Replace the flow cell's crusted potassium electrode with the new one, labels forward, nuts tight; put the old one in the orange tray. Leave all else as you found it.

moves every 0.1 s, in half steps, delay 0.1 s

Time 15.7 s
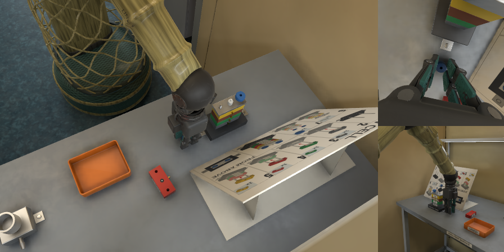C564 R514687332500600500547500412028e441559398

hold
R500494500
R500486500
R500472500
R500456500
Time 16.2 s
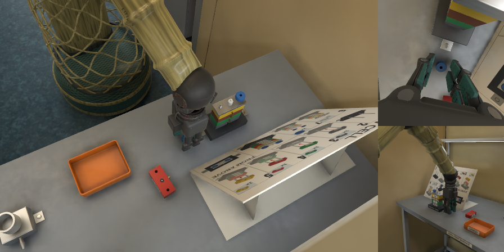C564 R514685332500600500547500412038e441558399

R500440500e491474519
R499424502
R503410503
R510400506
R524402514
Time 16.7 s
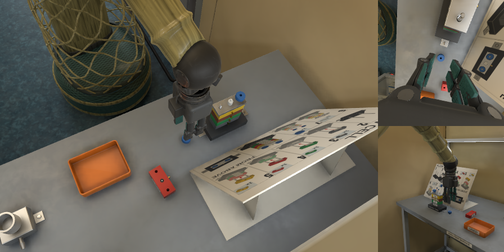C564 R515666332501600500547499412038e437550404

R544414526
R564436537
R583462546
R592488550
R594506552
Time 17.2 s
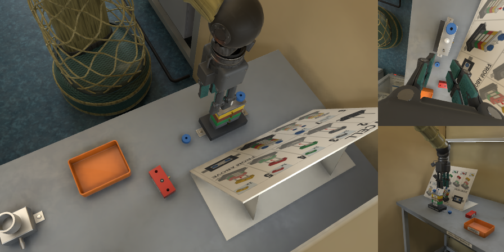C564 R531648341500600500547500412038e441547411

R580520545
R556532533
R532538518e531524506
R512536507
R502528501
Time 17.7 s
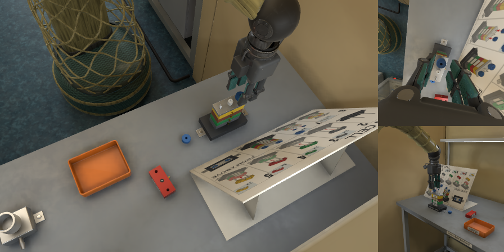C564 R546655350500600500547500412038e453555416

R498518499500500500500
R498510499
hold
R501500502
R501498502500500500474
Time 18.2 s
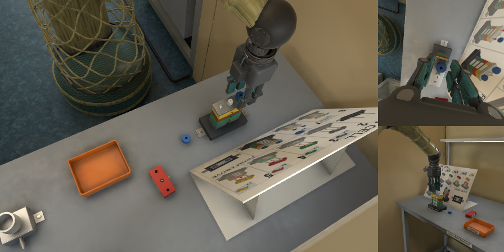C564 R546659350500600500547500412038e455557415

hold
hold
hold
hold
R500494500
R500490500
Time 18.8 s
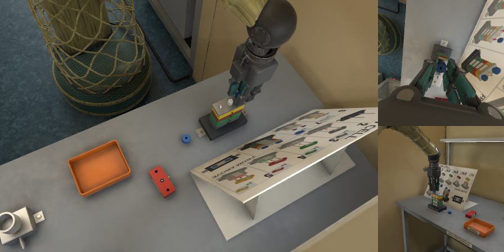C564 R546658350500600500547500412021e455557415

hold
hold
hold
R500496500
R500488500
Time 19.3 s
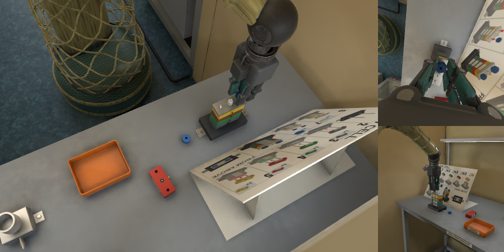C564 R547657350500600500547500412021e454557415

R500478500
R499472502
R490464509
R478462518
R459468534
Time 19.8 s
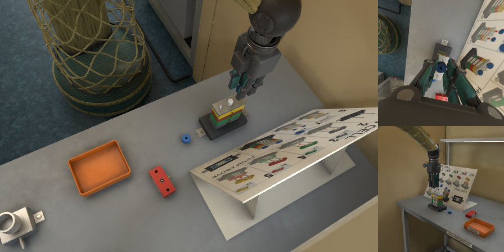C564 R545650351500600500547500412021e453554416

R444482546
R442502548
R449524542
R461554531e491484515
R471576522e505502505
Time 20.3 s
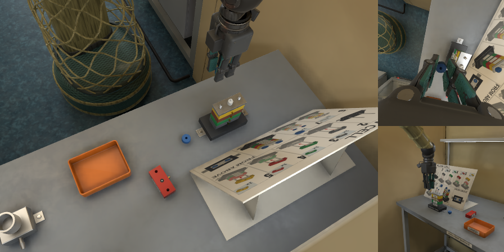C564 R532651362500600500547500412021e443540424

R481588515e516518492
R492592508e523528484
R497592503e526534481
R500588500e526536481
R500572500e523532484
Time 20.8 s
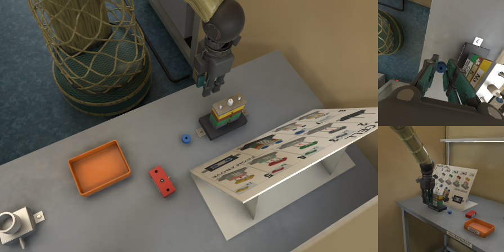C564 R528675365500600500547501412021e448545422

R501556502
R501538502
R501524502
R500508500
hold
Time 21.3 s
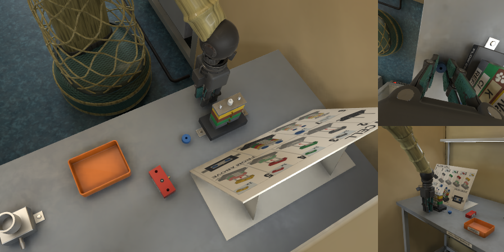C564 R528687365500600500547500412021e452552418

hold
R498502501500500500516
hold
hold
hold
R500494500
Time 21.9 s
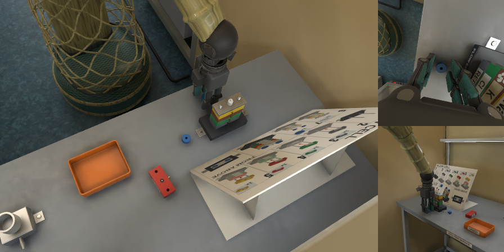C564 R528687365500600500547500412038e452552418

R500488500
R500474500
R500456500
R501436502
R501424502
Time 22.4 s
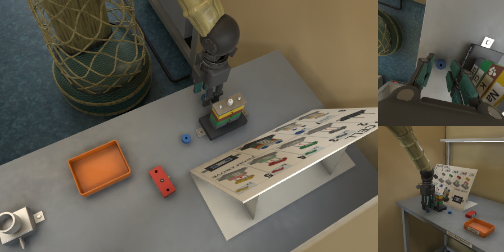C564 R528681365500600500547500412038e450549420

R502416499500500500504
R501412496
R505410488500500500504e480474518
R513414480
R521432472501500502503
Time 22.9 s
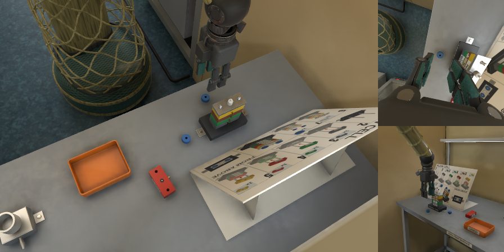C564 R529659364500600500547499412045e443540424

R529454459
R534480448502500499503
R540502440
R538520447
R528534464
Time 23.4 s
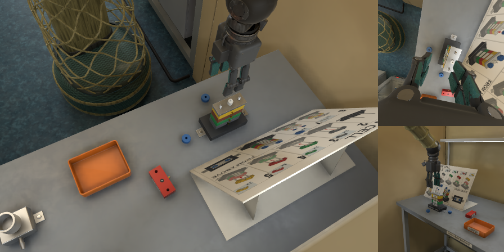C564 R536648352500600501547501412052e446546418

R514546482498500501500
R504556493
R502560499498500499503
R500552500
R501536502500500500500
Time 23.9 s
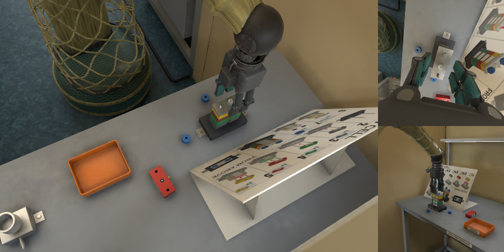C564 R540661346500600500547500412054e451555412

R499522502
R500510500
hold
R500500500
R500500500500500500467
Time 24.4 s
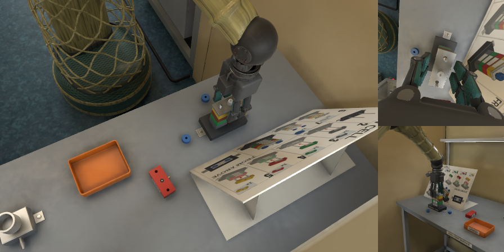C564 R540667347500600500547500412055e452558411

hold
hold
hold
hold
hold
R499490502
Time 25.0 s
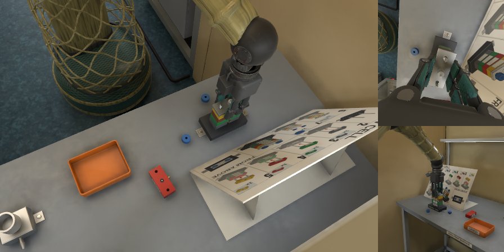C564 R540667346500600500547500412033e453558411

R499478502
R500462500
R500452500
R500448500e493480514
R498448501e493480514
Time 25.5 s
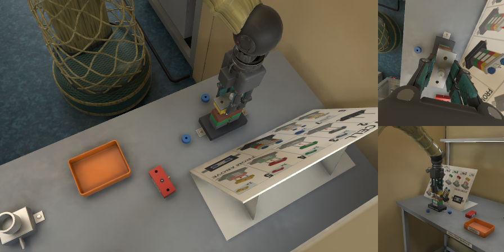C564 R540659347500600500547500412033e451555412

R486452504
R466458505
R438468506
R413480509
R405500509
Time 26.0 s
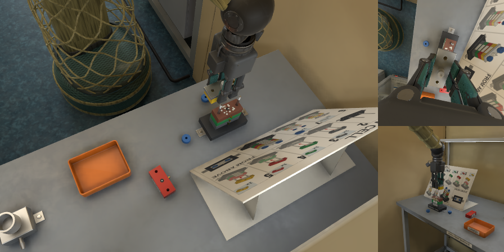C564 R530648348500600500547500412033e444546416

R409520510
R427548507
R446572506
R466590503
R482598503e522528480
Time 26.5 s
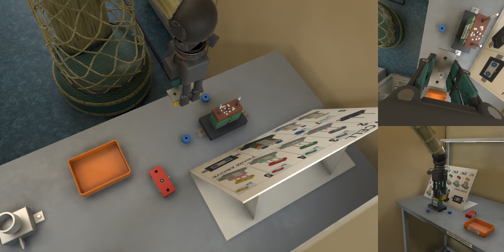C564 R510660350500600500547500412033e432537416

R494594502e530536482
R499588502
R500572500
R500556500
R501536502
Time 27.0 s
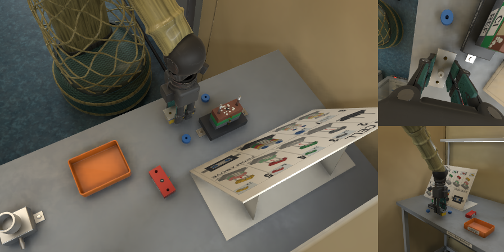C564 R509683350499600500547501412033e439546410

R501520502
R498508501
hold
hold
hold
R501504502500500500520
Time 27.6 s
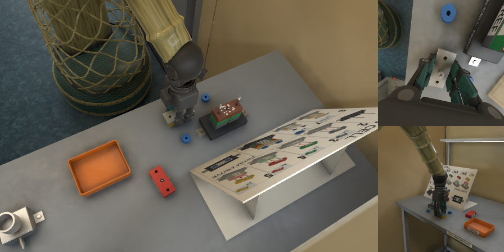C564 R509687350500600500547500412033e440549408

hold
hold
hold
hold
R500498500
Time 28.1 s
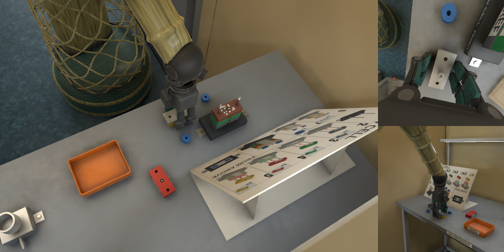C564 R509688350500600500547500412054e441549408

R500494500
R500486500
R500472500
R500456500
R500440500
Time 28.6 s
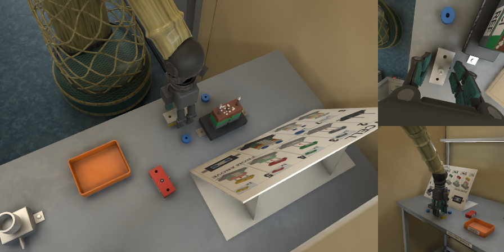C564 R509683350500600500547500412054e440548409

R501424502
R502412501e477462529
R506404500e479464530
R520404499e486474524
R538412496e499488519
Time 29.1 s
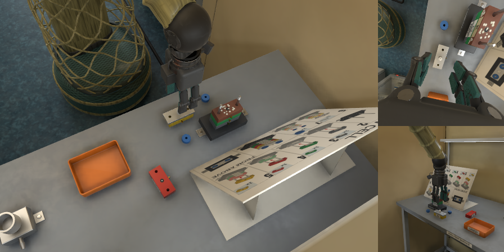C564 R510661350500600500547500412054e434538415

R558432493
R578458492
R591484492
R597504491
R585520492
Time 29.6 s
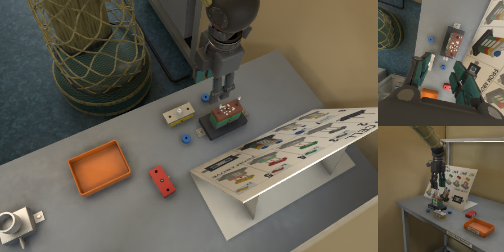C564 R529648348499600500547501412054e440542417

R561536494
R532548498
R512560499
R502564499
R500560500
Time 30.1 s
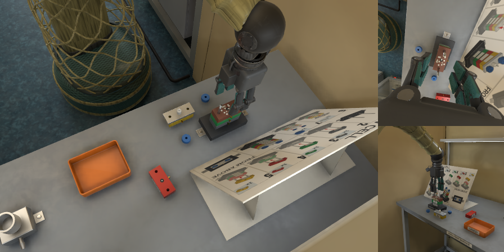C564 R540660347499600500547501412054e451555413

R501550502
R501540502
R500528500
R498520501
R500510500
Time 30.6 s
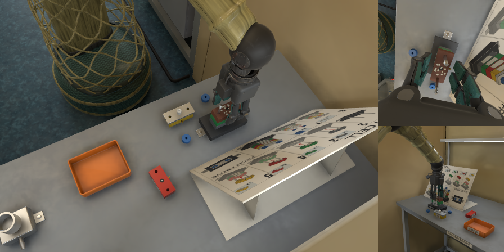C564 R540671347499600500547501412054e453559411

R500502500
hold
R500498500500500500468
hold
hold
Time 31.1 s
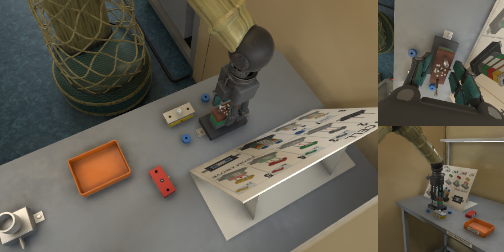C564 R540672346500600500547500412044e454560410

hold
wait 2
R501492502
R501482502
R498466501
R498454501e493482512
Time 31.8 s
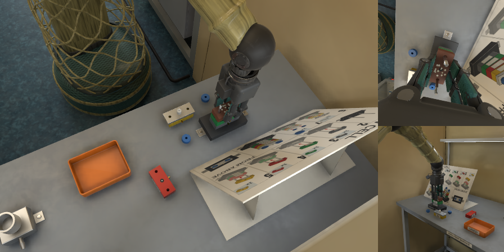C564 R540670347500600500547500412033e453559411

R500450500e493482514
R501448502
R500448500
R496450499500498500500
R481456493500488500500
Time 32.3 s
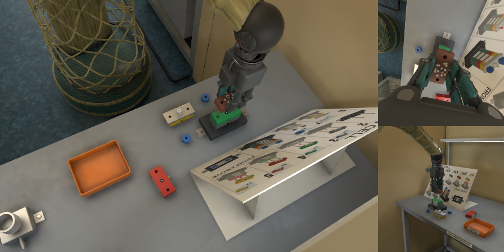C564 R540657347500600500547500412033e451554414

R460466484500476500500
R432476470500464500500
R411480460500458500500
R399486456500458500500
R397490455500458500500
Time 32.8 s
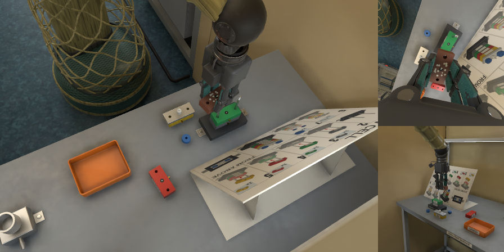C564 R527649341500600500568500427033e438546409

R397496455501458502500
R397496455501458502500e416480464
R398500457501458502500e417484466
R398500457501458502500
R398508457501458502500
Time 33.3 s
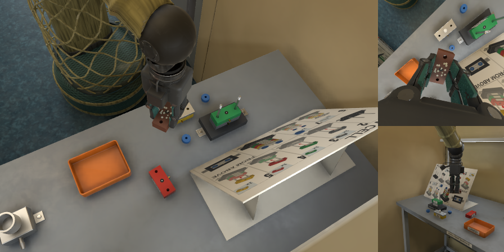C564 R499647328500600500591500459033e414539398

R397514455500456500500
R399524456500452500500
R404534459501450502500
R414554463499446502500
R425570468498446501500
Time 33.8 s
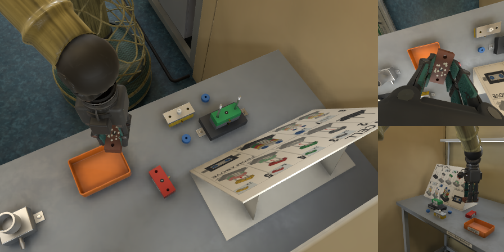C564 R471653317500600500600500502033e388542386

R446578477500450500500
R467578486500458500500
R486562493498470501500
R496540499498482501500
R499516502
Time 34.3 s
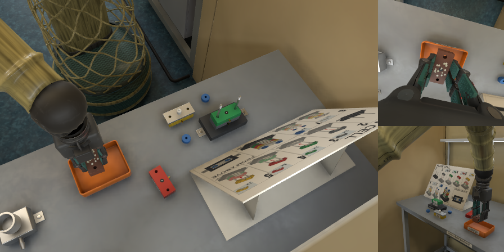C564 R458673311500600500590500543033e377552375

R499504502
R500498500500500500500
hold
R502500499
R506506498
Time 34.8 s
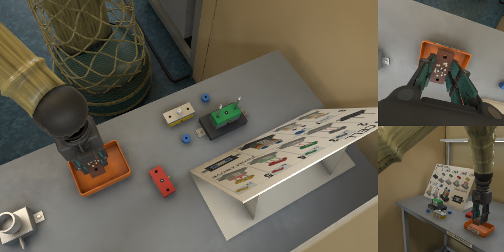C564 R458675311500600500589500546033e377553374

R511516495
R511536495
R507552496
R504546499
R502530501
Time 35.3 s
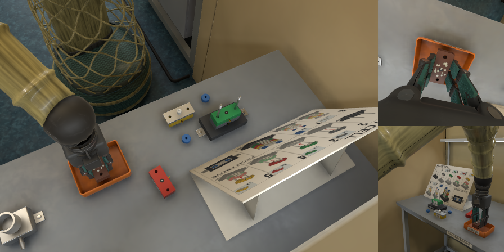C564 R460682310500600500589500546033e381558371

R501512502
hold
hold
R500502500500500500510
R500502500500500500508
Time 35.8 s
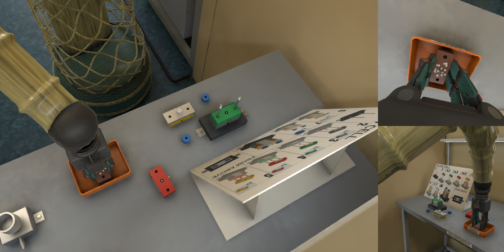C564 R460686310500600500589500546033e382559370

hold
hold
R501494502
R501486502
R500472500
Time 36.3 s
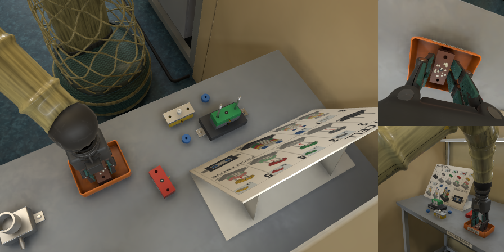C564 R460686310500600500589500546042e381559370

R500454500
R510446499500498500503
R528448497500496500500
R558462491500494500505
R585476486501494502500
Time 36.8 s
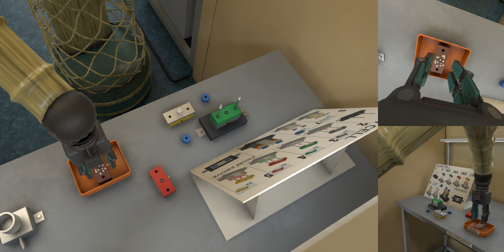C564 R462675309500600500588500547045e380556373

R605488482501492502503
R611496483500492500500
R606506484499494498503
R597518483498492499500
R575526486
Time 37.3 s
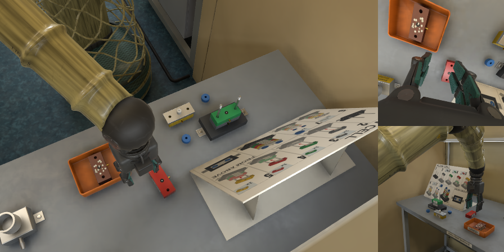C564 R489672304500600501585500553053e402565371

R544528493499496498500
R516520498
hold
hold
hold
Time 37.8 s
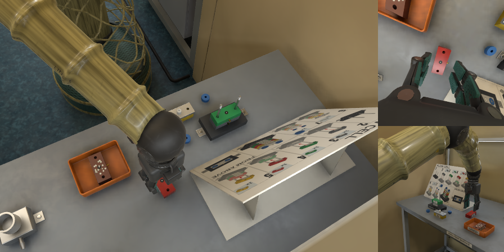C564 R500678302500600501583500556053e411573370

R500508500
R498518501
R498534501
R500542500
R500538500
